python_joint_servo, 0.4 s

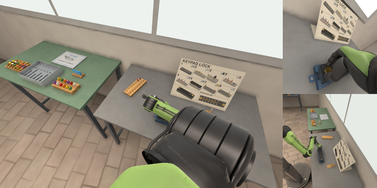R joints -15 35 106 -105 116, 288 -441 78, 1 -1 -100, -35 -94 1, 23, tips 15 27 125, 24 65 125, 6 65 124, -10 43 56. Torso joints 889. Base. Head -46 52. Camera 104 -54 788, 43 -45 -78, -72 -70 0
arm.servo_j([-0.265, 0.612, 1.853, -1.837, 2.020])
arm.gripper.move(0.023)
arm.move_thumb(0.015, 0.027, 0.125)
arm.move_index(0.024, 0.065, 0.125)
arm.move_middle(0.006, 0.065, 0.124)
arm.move_ring(-0.010, 0.043, 0.056)
torso.move(0.889)
base.move(0.000, 0.000, 0.000)
head.move(-0.799, 0.900)

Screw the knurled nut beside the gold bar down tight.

arm.servo_j([-0.567, 0.807, 1.986, -1.285, 1.621])
arm.gripper.move(0.033)
arm.move_thumb(0.015, 0.023, 0.124)
arm.move_index(0.024, 0.071, 0.125)
arm.move_middle(0.006, 0.070, 0.125)
arm.move_ring(-0.010, 0.040, 0.063)
